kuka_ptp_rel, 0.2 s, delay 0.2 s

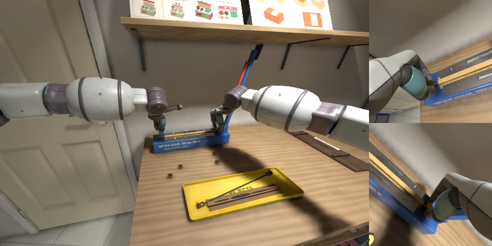R joints 129 27 -91 78 71 -57 20, 953 -14 96, 12 -11 -99, 83 56 3, 7, tips 21 39 154, 23 79 155, 9 54 93. L joints -35 127 71 109 62 -83 93, 801 290 98, 1 0 -100, -82 -57 -1, 6, tips 21 -39 152, 24 -77 154, 8 -54 89. Torso joints 289. Base. Head 14 26. Camera 265 22 450, 87 22 -44, 24 -97 0

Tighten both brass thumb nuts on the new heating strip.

R: GRIP(0.0)
R: SET_thumb({thumb_x 1.5, thumb_y 10.1, thumb_z -3.2})
R: SET_index({index_x 2.1, index_y -9.7, index_z -3.2})
R: SET_middle({middle_x 0.0, middle_y -0.3, middle_z -3.4})
L: GRIP(0.0)
L: SET_middle({middle_x -0.1, middle_y -0.1, middle_z -3.4})
